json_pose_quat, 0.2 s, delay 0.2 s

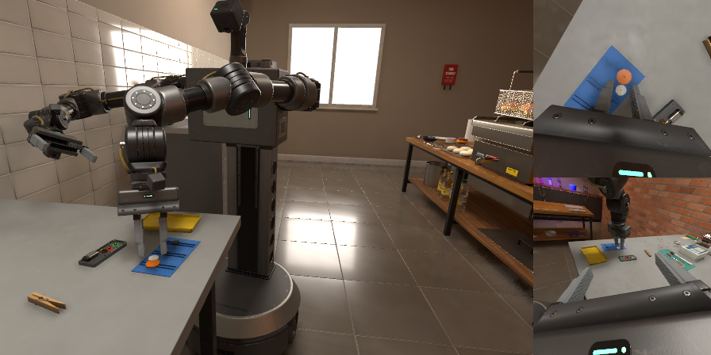R 571 -262 165, 38 91 -17, 87 -29 40, 110. L 715 87 25, 24 16 -96, 56 -83 0, 30. Camera 1166 453 335, -92 -27 -28, -29 96 2
{"right": {"position": [0.571, -0.262, 0.165], "rotation": [0.238, -0.536, -0.544, -0.600], "gripper": 0.110}, "left": {"position": [0.715, 0.087, 0.025], "rotation": [0.043, -0.945, -0.291, -0.142], "gripper": 0.030}}

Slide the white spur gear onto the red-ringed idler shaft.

{"left": {"position": [0.716, 0.085, 0.018]}}
